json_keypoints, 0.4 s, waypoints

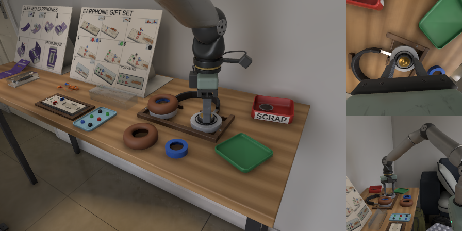R 524 -381 45, 0 0 -100, -90 -43 0, 50. Camera 29 -608 374, 70 48 -53, 53 -84 -6
{"arm": {"points": [524.2, -381.4, 165.3, 555.9, -366.4, 45.3, 492.6, -396.2, 45.3]}}

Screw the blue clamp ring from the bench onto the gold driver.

{"arm": {"points": [474.5, -377.1, 195.3, 514.2, -354.3, 75.2, 434.6, -400.3, 75.3]}}
